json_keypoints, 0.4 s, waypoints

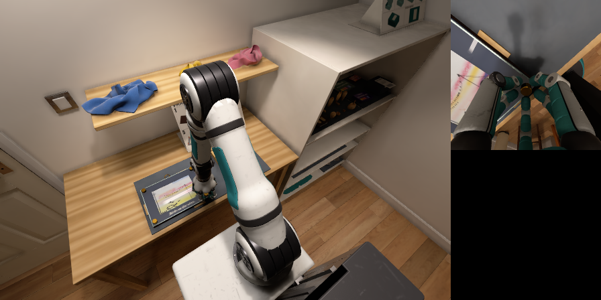R 436 -12 47, 0 0 -100, -97 25 0, 30, tips 0 -23 146, 22 -7 147, 14 19 147, -13 18 147, -21 -7 146. Base. Head -32 50. Camera 8 146 911, 54 -34 -77, -53 -85 0
{"arm": {"points": [435.8, -12.6, 167.0, 460.2, -18.7, 47.0, 411.9, -6.1, 47.0], "thumb": [0.0, -22.9, 146.5], "index": [22.3, -7.1, 146.9], "middle": [13.6, 18.8, 146.5], "ring": [-13.5, 18.4, 146.6], "little": [-21.4, -7.1, 146.2]}, "base": [0.0, 0.0, 0.000], "head": [-0.559, 0.874]}

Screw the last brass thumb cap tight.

{"arm": {"points": [435.1, -14.5, 167.2, 459.3, -20.6, 47.3, 411.4, -8.0, 47.2], "thumb": [0.0, -22.3, 146.5], "index": [21.3, -7.0, 146.9], "middle": [13.4, 18.5, 146.5], "ring": [-13.6, 18.3, 146.5], "little": [-21.3, -7.2, 146.9]}, "base": [0.0, -0.1, 0.000], "head": [-0.557, 0.875]}
